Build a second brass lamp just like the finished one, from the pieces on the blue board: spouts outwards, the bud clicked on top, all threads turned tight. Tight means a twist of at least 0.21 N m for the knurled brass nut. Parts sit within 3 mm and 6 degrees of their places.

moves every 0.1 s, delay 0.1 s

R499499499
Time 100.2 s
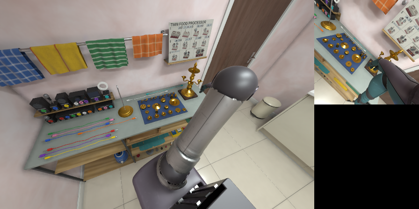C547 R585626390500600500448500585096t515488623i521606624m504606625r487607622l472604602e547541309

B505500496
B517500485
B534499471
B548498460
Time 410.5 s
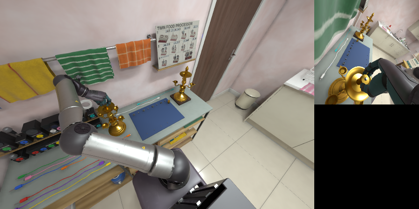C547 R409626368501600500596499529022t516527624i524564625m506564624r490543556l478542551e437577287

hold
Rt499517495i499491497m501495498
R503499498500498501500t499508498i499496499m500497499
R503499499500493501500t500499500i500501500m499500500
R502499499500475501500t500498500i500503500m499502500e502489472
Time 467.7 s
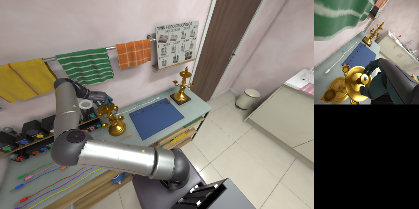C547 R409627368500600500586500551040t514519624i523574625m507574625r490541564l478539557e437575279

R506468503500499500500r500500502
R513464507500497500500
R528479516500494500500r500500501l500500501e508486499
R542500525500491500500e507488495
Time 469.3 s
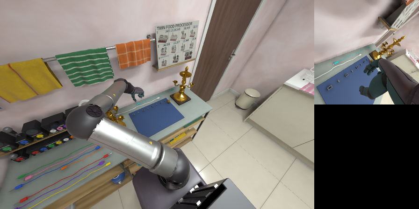C547 R460644403501600500558499582040t515519624i523574625m507574625r490540566l479539560e447563293

R559534537501487500500
R559534537501487500500
R559534537501487500500
R560534537501486500500
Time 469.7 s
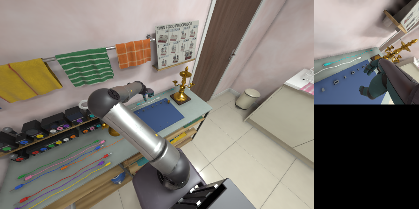C547 R477655414501600500545499589040t515519624i523574625m507574625r490540566l479539560e455560309

R560534537501486501500
R560533537501486501500
R559533537502487501500
R559533537502487501500
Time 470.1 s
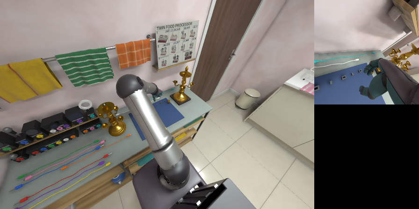C547 R495666425501600501532499595040t515519624i523574625m507574625r490540566l479539560e472559328

R559533537502487500500
R559533537501487500500
R557534535501487500500
R553534533501488501500
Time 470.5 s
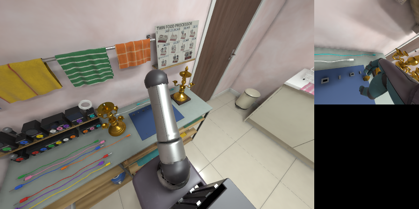C547 R512677437501600502518498598040t515519624i523574625m507574625r490540566l479539560e496563344

R542531526501490501500
R530527518
R517518509501496501500
hold
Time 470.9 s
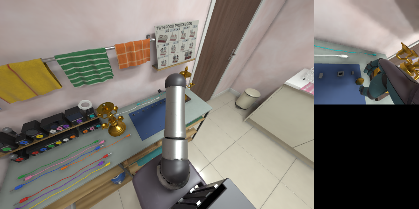C547 R525687445500600502508498600040t515519624i523574625m507574625r490540566l479539560e519574353

hold
R500501499
hold
hold
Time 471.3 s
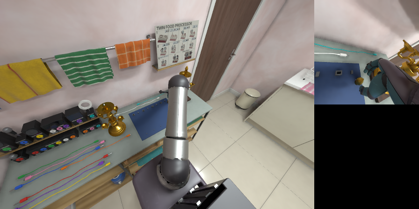C547 R526688446500600503507497600040t515519624i523574625m507574625r490540566l479539560e522575354

hold
hold
R499499498
R498499498
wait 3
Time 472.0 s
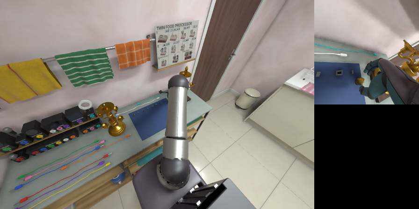C547 R525688446500600503507497600040t515519624i523574625m507574625r490540566l479539560e521575354

hold
R500507500t500503500i500499500m500499500
R500515501t500508499i500496499m500497499r500500498l500501498
R500523501t500503500i500498500m500499500r500500499l501500500
R500526500t500498500i500501500r500500501
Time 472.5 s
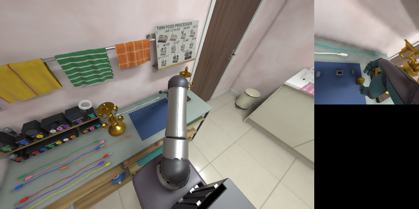C547 R525690446500600503507497600036t515522624i523573625m507573625r490540566l478539559e521577354

R500524499m500501501r500500501l500500501
R500520499i500501500
R500512499
hold
